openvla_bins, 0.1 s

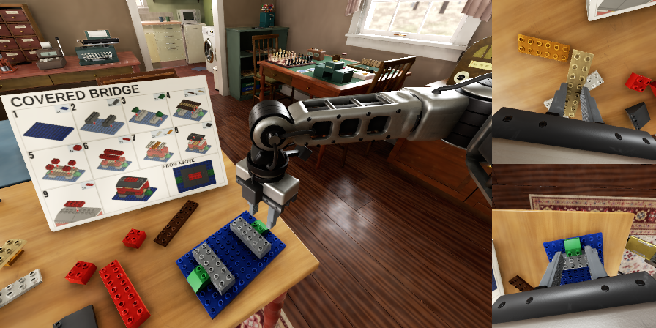R 35 108 427, -1 79 61, 70 44 -56, 38. L -448 175 336, 0 79 62, 100 4 -4, 25. Base. Camera 408, 0 -79 -62

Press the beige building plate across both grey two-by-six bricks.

134 122 126 128 124 125 89 146 122 133 128 134 134 1 128 128 128
